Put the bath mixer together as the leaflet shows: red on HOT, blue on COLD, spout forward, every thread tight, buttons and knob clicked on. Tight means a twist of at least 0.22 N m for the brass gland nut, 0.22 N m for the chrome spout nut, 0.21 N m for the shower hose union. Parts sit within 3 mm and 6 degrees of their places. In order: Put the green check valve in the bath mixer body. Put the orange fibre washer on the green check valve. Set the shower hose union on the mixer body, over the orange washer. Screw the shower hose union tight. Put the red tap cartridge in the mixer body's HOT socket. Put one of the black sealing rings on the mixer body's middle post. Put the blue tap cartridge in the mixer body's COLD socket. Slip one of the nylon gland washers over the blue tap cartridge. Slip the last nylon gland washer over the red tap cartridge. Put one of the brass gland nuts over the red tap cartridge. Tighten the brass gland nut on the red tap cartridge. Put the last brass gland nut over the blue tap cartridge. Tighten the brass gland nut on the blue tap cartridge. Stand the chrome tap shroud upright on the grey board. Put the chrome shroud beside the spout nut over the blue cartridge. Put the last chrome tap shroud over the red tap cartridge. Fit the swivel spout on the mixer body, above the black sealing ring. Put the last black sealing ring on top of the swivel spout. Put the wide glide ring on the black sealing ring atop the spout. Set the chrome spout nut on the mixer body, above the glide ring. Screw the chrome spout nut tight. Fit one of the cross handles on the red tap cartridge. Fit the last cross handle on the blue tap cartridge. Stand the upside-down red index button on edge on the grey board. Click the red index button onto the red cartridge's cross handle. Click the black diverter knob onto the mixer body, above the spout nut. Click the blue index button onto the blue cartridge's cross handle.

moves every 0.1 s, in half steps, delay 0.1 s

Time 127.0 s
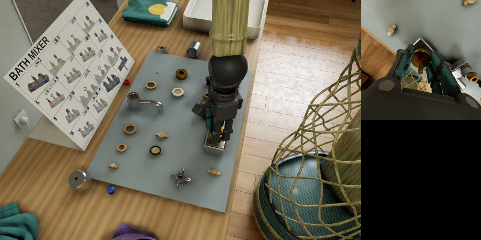C551 R529675386500600500486500599039e533505427

R500498500500606500500
R500498500501606502500e535488447
R502498499501606502500
R500498500500606500500
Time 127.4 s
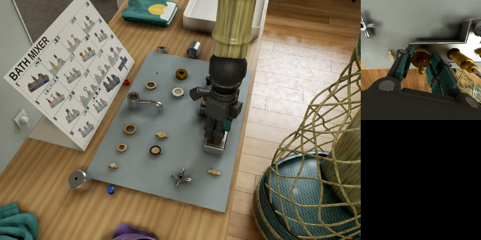C551 R529675386500600500563500578039e540501415

R502498499500606500500
R500498500500606500500
R502498499500606500500
R502498499500604500500e520496476
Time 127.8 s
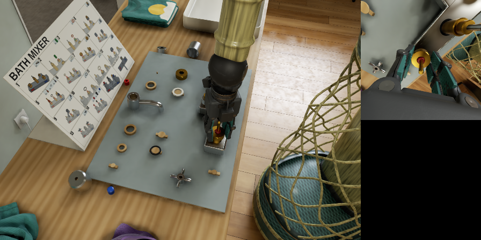C551 R529675386500600500600500508039e546500407

R502498499500604500500
R502496499500582500500
R502496499500538500500
hold
